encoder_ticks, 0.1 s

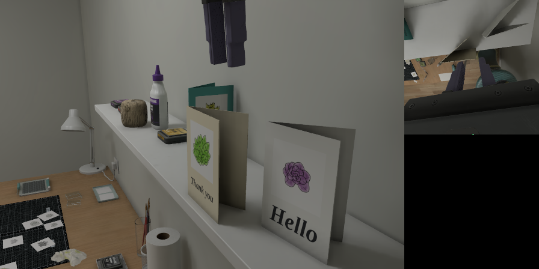R joints -54 10 -38 67 6 98 13, 436 169 1579, 12 4 -99, 9 -100 -3, 29. Torso joints 897. Camera 217 -221 1604, 41 87 -27, 90 -43 0
1428,2162,1614,2812,2119,3162,2200,29,897

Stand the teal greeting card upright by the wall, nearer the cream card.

1398,2183,1645,2801,2117,3075,2211,20,897
